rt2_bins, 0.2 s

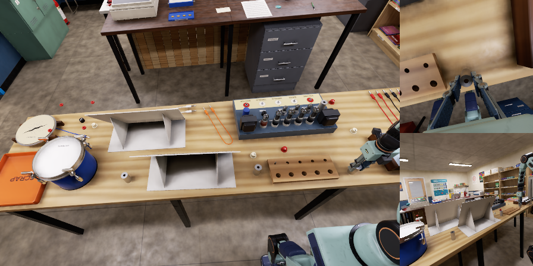R 355 -172 54, 1 -1 -100, 0 -100 1, 30. Base. Camera -17 503 945, 57 2 -82, -5 -100 -6

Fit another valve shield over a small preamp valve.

0 131 128 142 128 128 128 215 128 128 128
